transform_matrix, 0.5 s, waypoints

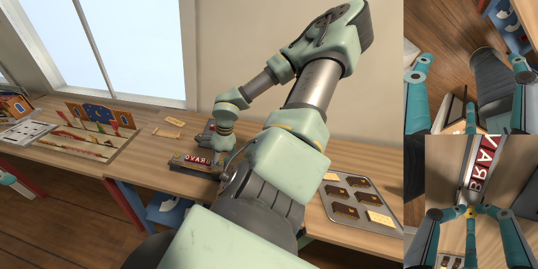R 183 -470 89, 0 0 -100, -1 -100 0, 20, tips 0 -18 146, 15 9 145, -16 10 146. L 451 29 318, 0 0 -100, 0 -100 0, 142, tips 0 82 147, 71 -41 147, -71 -41 147. Base. Head -62 39. Camera 64 -78 553, 36 -68 -64, -89 -47 0
right matrix: 1.000 -0.009 -0.004 0.183 -0.009 -1.000 -0.003 -0.470 -0.004 0.003 -1.000 0.089; gripper: 0.020; thumb: 0.000 -0.018 0.146; index: 0.015 0.009 0.145; middle: -0.016 0.010 0.146
left matrix: 1.000 0.001 -0.002 0.451 0.001 -1.000 0.002 0.029 -0.002 -0.002 -1.000 0.318; gripper: 0.142; thumb: 0.000 0.082 0.147; index: 0.071 -0.041 0.147; middle: -0.071 -0.041 0.147
base: 0.000 0.000 0.000
head: -1.087 0.686

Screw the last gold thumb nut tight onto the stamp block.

right matrix: 1.000 -0.006 -0.005 0.183 -0.006 -1.000 0.000 -0.464 -0.005 0.000 -1.000 0.085; gripper: 0.006; thumb: 0.000 -0.009 0.142; index: 0.004 0.002 0.140; middle: -0.004 0.003 0.140
left matrix: 1.000 0.001 -0.002 0.451 0.001 -1.000 0.003 0.029 -0.002 -0.003 -1.000 0.318
